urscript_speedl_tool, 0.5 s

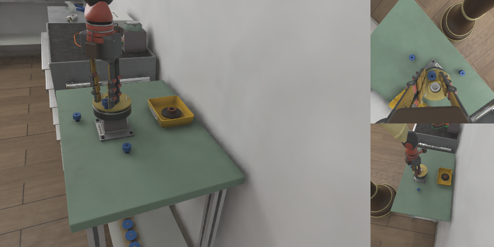R -194 367 683, -1 100 0, -95 -1 30, 38. Camera 507, 5 54 84, 100 -9 0

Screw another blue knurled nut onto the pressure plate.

speedl(in_tool([0.039, -0.071, -0.082, 0.00, 0.01, -1.51]), a=5)
rq_move(182)
